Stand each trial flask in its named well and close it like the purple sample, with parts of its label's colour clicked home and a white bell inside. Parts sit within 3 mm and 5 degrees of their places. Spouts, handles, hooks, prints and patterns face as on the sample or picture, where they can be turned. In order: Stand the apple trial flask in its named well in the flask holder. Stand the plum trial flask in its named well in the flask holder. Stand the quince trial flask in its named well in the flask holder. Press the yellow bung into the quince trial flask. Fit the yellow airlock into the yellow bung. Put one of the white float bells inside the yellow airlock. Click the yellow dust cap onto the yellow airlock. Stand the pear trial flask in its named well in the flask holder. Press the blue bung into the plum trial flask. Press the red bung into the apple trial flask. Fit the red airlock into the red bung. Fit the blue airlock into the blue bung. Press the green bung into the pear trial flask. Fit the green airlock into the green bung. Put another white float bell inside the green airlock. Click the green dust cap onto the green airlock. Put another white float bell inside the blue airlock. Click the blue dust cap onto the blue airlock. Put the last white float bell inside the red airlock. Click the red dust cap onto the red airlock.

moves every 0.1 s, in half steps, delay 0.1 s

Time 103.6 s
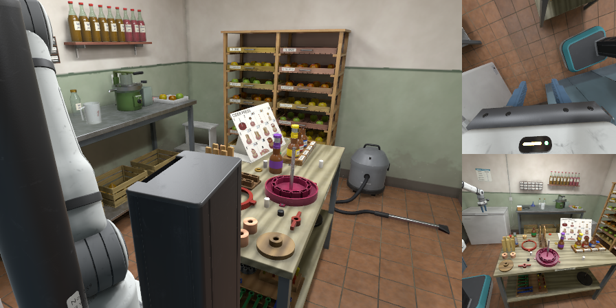C520 R351580455500600500575500434052e407492387

B500500497
B501500493
B504500491
B506500490
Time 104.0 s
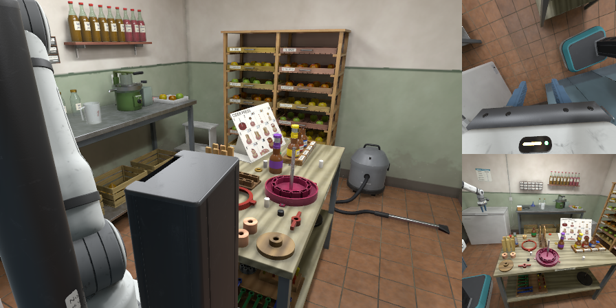C520 R349580455500600500576500435052e406492387

B509500489
B512499489
B514499489
B516499489
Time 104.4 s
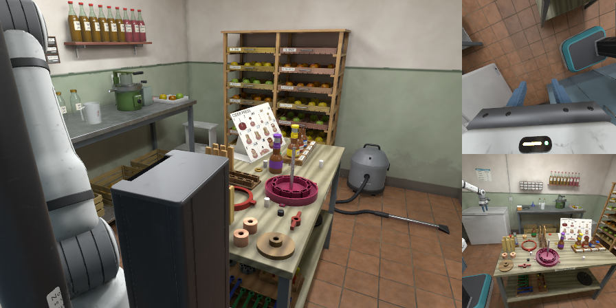C520 R348580459500600500574500432052e404492390

B518499490
B520499489
B522499489
B523498488
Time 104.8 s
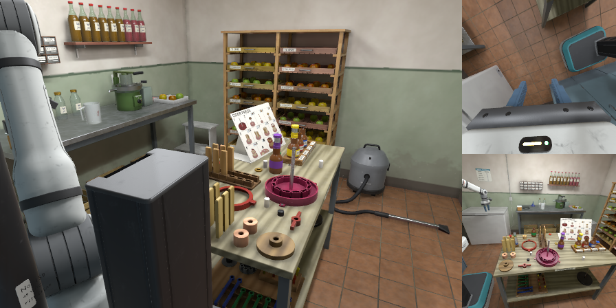C520 R345580465500600500571500430052e398492394

B525498487
B527498486
B529498485
B531497484
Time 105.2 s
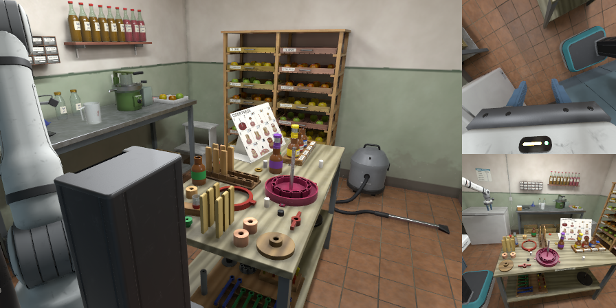C520 R341580474500600500568500427052e391492400

B532497482
B534497481
B536496481
B537496480
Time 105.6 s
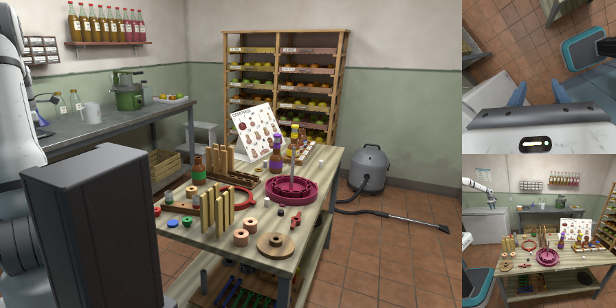C520 R336580485500600500564500423052e382492408

B538496479
R502500500 B540495477
B543495476
B544495475
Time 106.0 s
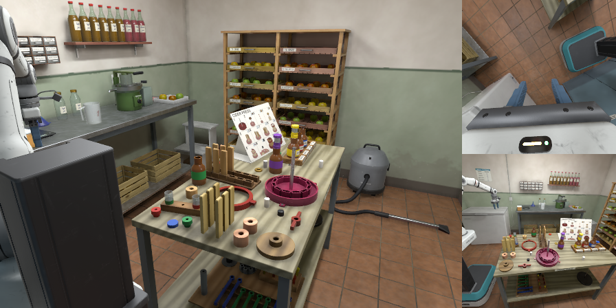C520 R331580499500600500558500419052e372492418

B545495475
B546494474
B548494475
B549494474
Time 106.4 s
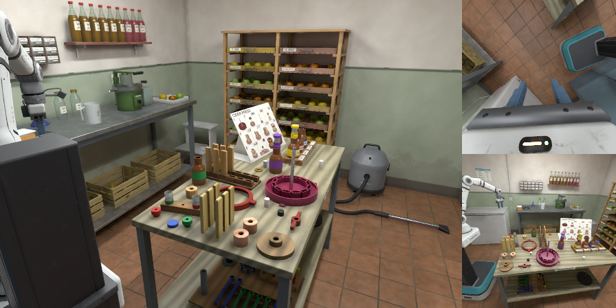C520 R327580515500600500551500414052e361492431

B550493473
B551493473
B552492473
B553492473
